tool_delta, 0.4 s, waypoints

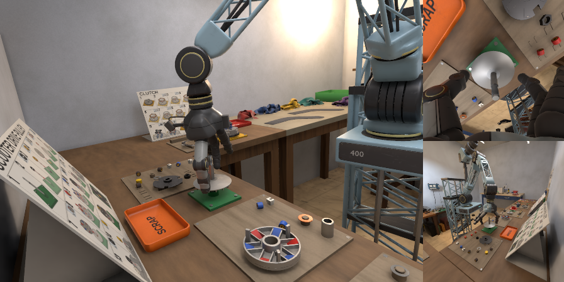R -23 253 627, 5 100 5, 24 -6 97, 105, tips 0 -64 177, 30 125 157, 0 64 178, -30 125 157. Base. Camera 321, -2 26 97, 100 9 0

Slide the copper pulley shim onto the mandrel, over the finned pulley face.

R499504450500500500493t500502499i500500500m500495500r500499500 B500500500
